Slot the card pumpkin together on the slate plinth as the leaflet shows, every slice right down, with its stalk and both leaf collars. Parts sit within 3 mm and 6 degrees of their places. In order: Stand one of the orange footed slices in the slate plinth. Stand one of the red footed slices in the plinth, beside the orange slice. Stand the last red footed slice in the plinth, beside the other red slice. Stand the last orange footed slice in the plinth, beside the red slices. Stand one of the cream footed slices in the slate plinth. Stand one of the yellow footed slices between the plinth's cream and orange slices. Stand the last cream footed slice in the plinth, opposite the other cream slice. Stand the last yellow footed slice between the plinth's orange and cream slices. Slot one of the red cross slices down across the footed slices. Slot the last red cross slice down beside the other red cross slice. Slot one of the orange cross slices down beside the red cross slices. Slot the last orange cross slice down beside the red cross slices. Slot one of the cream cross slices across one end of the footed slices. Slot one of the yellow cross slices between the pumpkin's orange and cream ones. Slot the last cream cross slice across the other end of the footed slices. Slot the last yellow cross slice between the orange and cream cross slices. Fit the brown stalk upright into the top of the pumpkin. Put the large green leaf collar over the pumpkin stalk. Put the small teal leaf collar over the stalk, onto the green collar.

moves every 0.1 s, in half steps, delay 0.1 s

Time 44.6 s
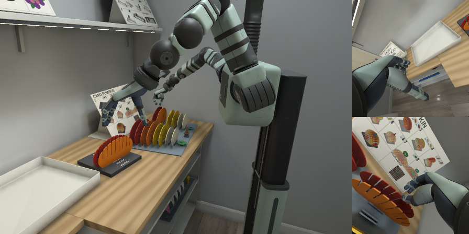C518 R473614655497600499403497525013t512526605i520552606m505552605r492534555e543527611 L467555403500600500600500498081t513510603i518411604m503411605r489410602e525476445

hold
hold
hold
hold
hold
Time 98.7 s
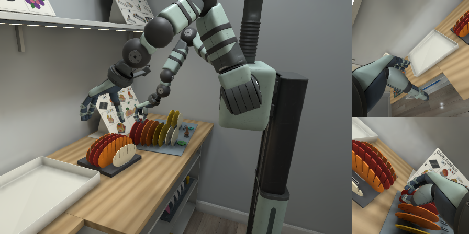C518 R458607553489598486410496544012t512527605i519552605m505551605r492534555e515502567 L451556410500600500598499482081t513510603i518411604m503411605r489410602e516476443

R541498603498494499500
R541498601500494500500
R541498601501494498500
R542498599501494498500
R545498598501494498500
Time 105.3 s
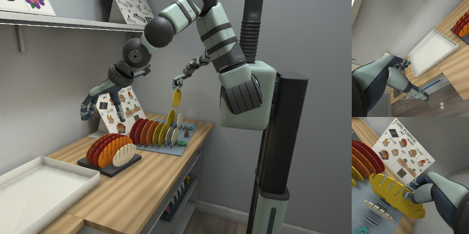C518 R502586645495598482404500527000t513534604i519545605m506545605r492536547e559504596 L451555410500600499598500482081t513510603i518411604m503411605r489410602e515476442

R422498428504508506500
R417498421504508506500
R418498417504508506500
R423498417503508504500
R426498416503508504500
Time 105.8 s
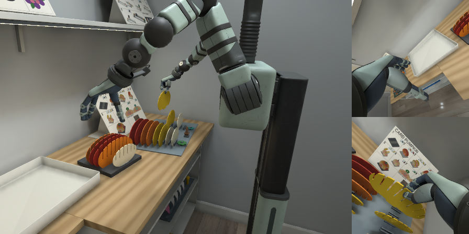C518 R480586624489598486406494534000t513534604i519545605m506545605r492536547e546495586 L451556410500600499598499482081t513510603i518411604m503411605r489410602e515476443

R427496413502506505500
R429496409502506505500
R434498404503506504500
R439498403504506504500
R445498399503506504500
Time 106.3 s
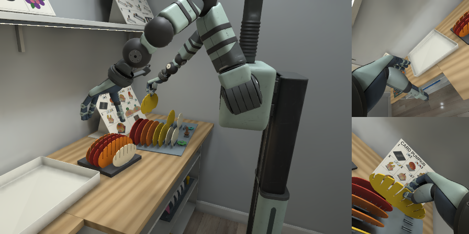C518 R461586601485598489409490540000t513534604i519545605m506545605r492536547e533490574 L451555410500600499598499482081t513510603i518411604m503411605r489410602e515475443

R450498395503504504500
R457498394503504504500
R462498392501504503500
R468498390501504503500
R473498388501504503500
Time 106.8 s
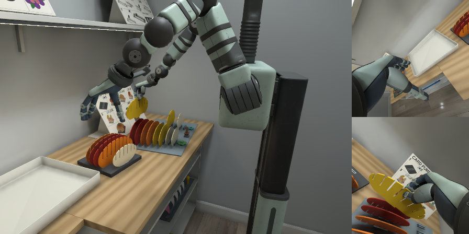C518 R449586577482598492411487543000t513534604i519545605m506545605r492536547e524487560 L451556410500600500598499482081t513510603i518411604m503411605r489410602e515475443

R481498386502504501500
R485500386502504501500
R490500386
R492498386501502503500
R496498386503504504500
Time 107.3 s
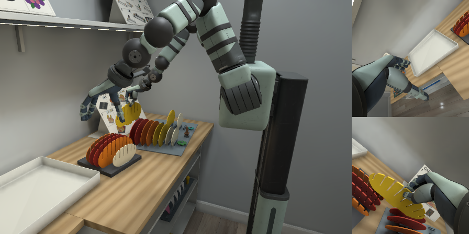C518 R443586544480598494412485546000t513534604i519545605m506545605r492536547e516486533 L451556410500600500598499482081t513510603i518411604m503411605r489410602e515475443

R499500386e490514426
R501500386502502501500e488518456
R502504394502502501500e478526476
R501530418e462544488
R497558447499502502500e449564499
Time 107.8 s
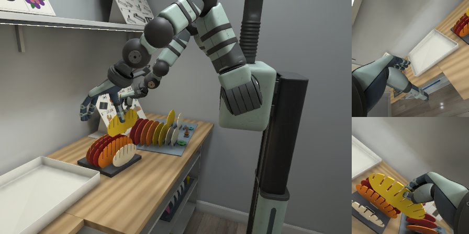C518 R442586516478597497414482547000t513534604i519545605m506545605r492536547e514490522 L451556409500600500598500482081t513510603i518411604m503411605r489410602e516476443

R495580478e443578516
R496588500e448580514
R497590510e456578507
R499586511e462580514
R501572507e471570514
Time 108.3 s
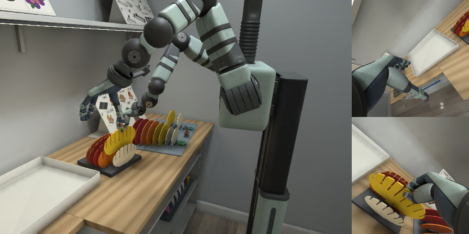C518 R440607510478597497414482548000t513534604i519545605m506545605r492536547e501508523 L451556410501600500598499482081t513510603i518411604m503411605r489410602e516476443

R501554507
R500528504
hold
hold
hold
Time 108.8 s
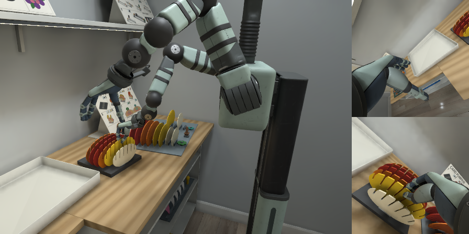C518 R440619511477597497414482548000t513534604i519545605m506545605r492536547e497519525 L451556410500600500598500482081t513510603i518411604m503411605r489410602e516476443

hold
hold
R503500504
R504500504
R504500504
hold
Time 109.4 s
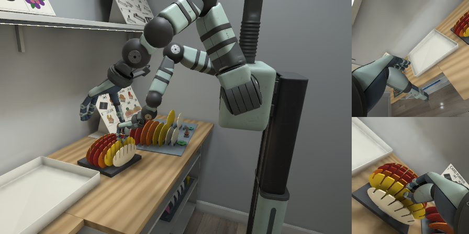C518 R440619512477597497414482548000t513534604i519545605m506545605r492536547e497519525 L451556410500600500598499482081t513510603i518411604m503411605r489410602e516476443

hold
R500502500
R499504502
hold
hold
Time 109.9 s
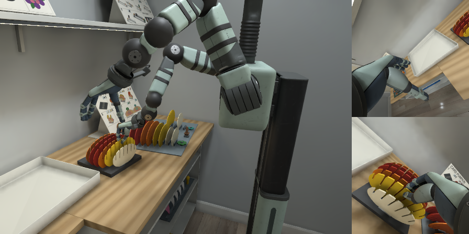C518 R440620512477597497414482548000t513534604i519545605m506545605r492536547e496520525 L451556410500600500598500482081t513510603i518411604m503411605r489410602e516476443

hold
R502500501
R502502501
R502504501
hold
R504500502
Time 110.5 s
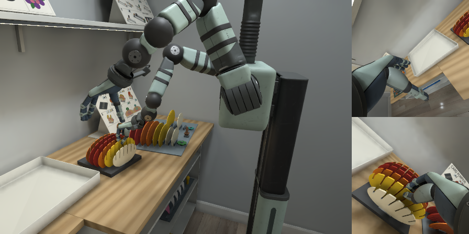C518 R440620512477597497414482548000t513534604i519545605m506545605r492536547e496520525 L451556410500600500598500482081t513510603i518411604m503411605r489410602e516476443

Rt500513495i499493498
hold
hold
R503504504502502510500e495520502
R506508505505504521500e491538500
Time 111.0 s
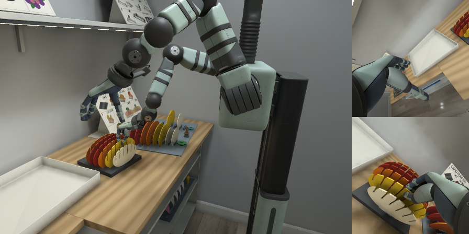C518 R440621512475597497415479548000t512534604i519545605m506545605r492536547e496522525 L451556410500600500598500482081t513510603i518411604m503411605r489410602e516476443

R508510506506504523500e491544496
R506508505505502521500e493540496
R504504504504502515500e495534506
R505502503502502510500
hold
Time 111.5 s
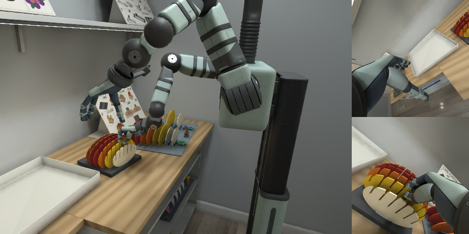C518 R440623513460592502420464549000t512535604i519545606m506545605r492536547e494531525 L451556410501600500598499482081t513510603i518411604m503411605r489410602e516476443

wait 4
Rt500506498i500496499m499496499
Rt500499500i500499500m500499500
R504498500i500501500m500501500
hold
Rt500499500i499501500m500501500
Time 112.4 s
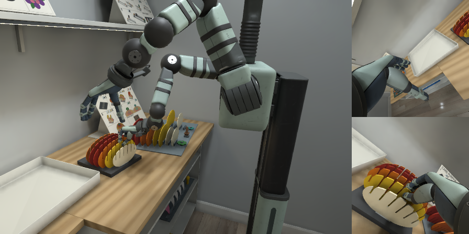C518 R441623513460592502421464549001t512533604i520547606m506547606r492536547e494531525 L451556410500600500598500482081t513510603i518411604m503411605r489410602e516476443

Ri499501500m500501500
Rt500497500i500503500m500503500
hold
R502496501t500499500r500499502
R502478501t500499500r500499504
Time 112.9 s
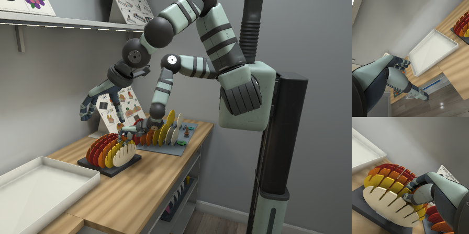C518 R440623513460591502421464549007t512530604i520550606m506550606r492536547e494531525 L451556410500600500598499482081t513510603i518411604m503411605r489410602e516476443

R504458502t500498500i500501499r500498506
R504442504t500497500i500502499m500502499r500499505
R506436510m500502500r500499505
R511446541498496495500r500500503e514444558
R518466576496492491500
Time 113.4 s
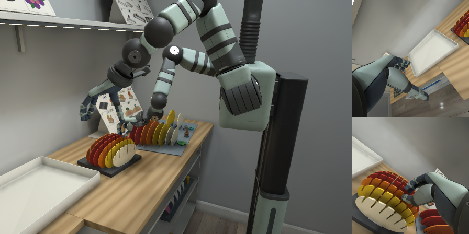C518 R441609516461592501420465548012t512527604i520552605m506552605r492533555e497518531 L451556409500600500598500482081t513510603i518411604m503411605r489410602e516476443

R527482598495488488500
R534494606493488487500
R539496606493490487500
R543496602495490488500
R548496597496490491500
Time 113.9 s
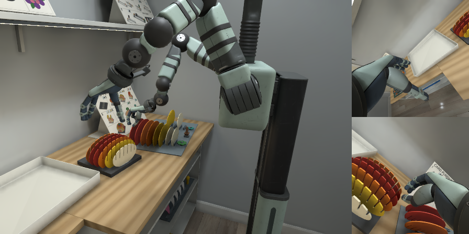C518 R450607543472596493412477542012t512527604i520552605m506552606r492534555e508506561 L451556410500600500598499482081t513510603i518411604m503411605r489410602e515475443

R550498596496492491500
R552498597496492491500
R555498596497492492500e588502588
R556498595497492492500e588504575
R556498595497494492500e586504561
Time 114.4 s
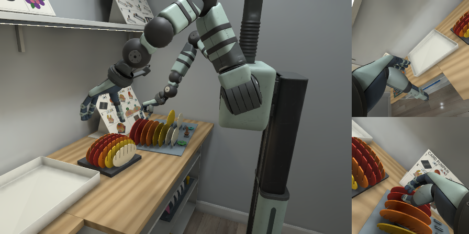C518 R463607566479597488408485537012t512527604i520552605m506552606r492534555e525504581 L451556410500600500598499482081t513510603i518411604m503411605r489410602e515476443

R557498593499494493500
R560498590498494495500
R560498590498494495500
R559498592498496495500
R559498592499496493500
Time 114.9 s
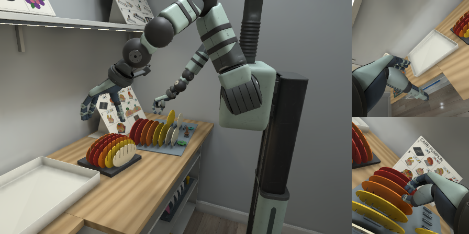C518 R479607593486598485406491532012t512527604i520552605m506552606r492534555e551505594 L451555410500600500598500482081t513510603i518411604m503411605r489410602e515476443

R560500590499496493500
R562500591500496496500e517498502
R563498589500496496500e498498499
R560498590500496496500e495504502
R560498590498496495500
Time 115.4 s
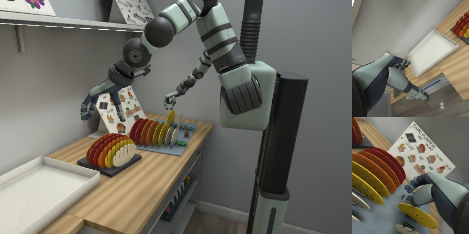C518 R495607618491598483404496528012t512527604i520552605m506552606r492534555e556505595 L451555410500600500598500482081t513510603i518411604m503411605r489410602e515476443

R560498590
R561500588499498497500
R557510584500498496500
R550522574500498496500
R533540550
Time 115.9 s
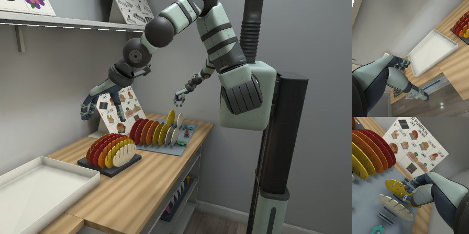C518 R510610641496598482403501526012t512527604i520552605m506552606r492534555e562516601 L451555410500600500598500482081t513510603i518411604m503411605r489410602e515476443

R517556524
R508556506
R503544499
R501522498
R501506498
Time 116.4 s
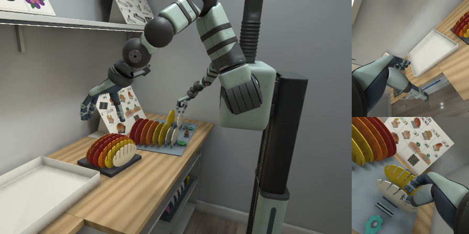C518 R512622644496598482403501526012t512527604i520552605m506552606r492534555e564527604 L451555410500600500598499482081t513510603i518411604m503411605r489410602e515476442

R502498496
hold
R500498496
R496508496500498496500
R494518495499498493500t500501500i500499500m500498499
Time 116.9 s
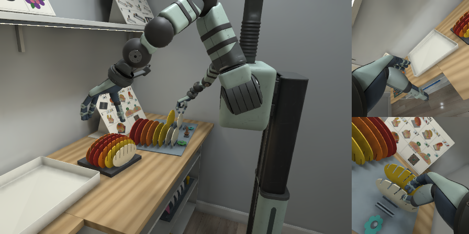C518 R512623644496598482403501526012t512527604i520552605m506552606r492534555e564528604 L451555410500600500598500482081t513510603i518411604m503411605r489410602e515476442

R496522496t501501500i500501500
R499520497499500497500t501506499i500498500m499496499r500500499
R502512496t500501500m500499500r500500501
Rt500503499i500499500m500499500r499500500
Rt501507498i500496499m500497499r500500498
